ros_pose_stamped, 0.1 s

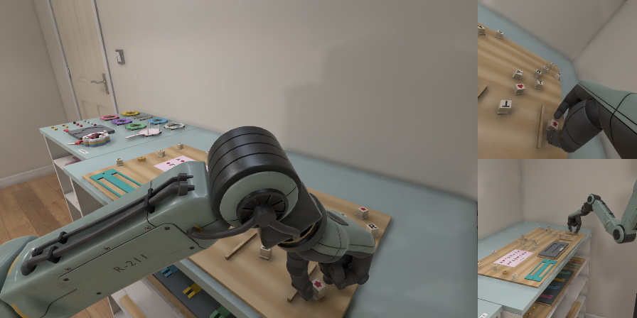R 650 168 896, 4 3 -100, 83 56 5, 14, tips 19 33 148, 21 79 150, 8 53 90, -13 48 80. Base. Camera 558 -117 1220, -9 91 -40, 100 10 -1
pose: {position: {x: 0.6496, y: 0.1683, z: 0.8962}, orientation: {x: 0.468, y: 0.883, z: 0.023, w: 0.012}}
gripper: {position: 0.0141}
thumb: {thumb_x: 0.0191, thumb_y: 0.0326, thumb_z: 0.1485}
index: {index_x: 0.0208, index_y: 0.0791, index_z: 0.1498}
middle: {middle_x: 0.0077, middle_y: 0.0525, middle_z: 0.0898}
ring: {ring_x: -0.0131, ring_y: 0.0482, ring_z: 0.0799}
base: {forward: 0.0000, left: 0.0000, turn_left: 0.000}

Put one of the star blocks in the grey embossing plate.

pose: {position: {x: 0.6497, y: 0.1680, z: 0.8935}, orientation: {x: 0.469, y: 0.883, z: 0.024, w: 0.013}}
gripper: {position: 0.0115}
thumb: {thumb_x: 0.0192, thumb_y: 0.0361, thumb_z: 0.1485}
index: {index_x: 0.0203, index_y: 0.0776, index_z: 0.1498}
middle: {middle_x: 0.0076, middle_y: 0.0524, middle_z: 0.0899}
ring: {ring_x: -0.0131, ring_y: 0.0482, ring_z: 0.0800}
base: {forward: -0.0001, left: 0.0000, turn_left: -0.001}
